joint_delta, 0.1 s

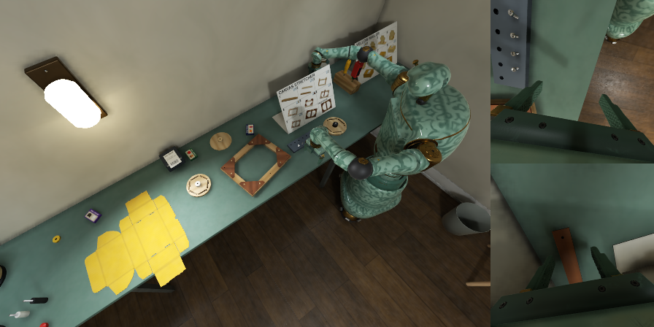R joints 105 60 -109 52 -106 92 106, 557 -573 830, 0 -1 -100, -60 80 0, 69. L joints 115 28 -112 93 -105 86 -100, 542 131 855, -1 -1 -100, -68 73 0, 108. Torso joints 222. Base. Camera 707 885 1999, 17 -49 -86, -98 -18 -9

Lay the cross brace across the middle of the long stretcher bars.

R456477512452524468483500 B500500500
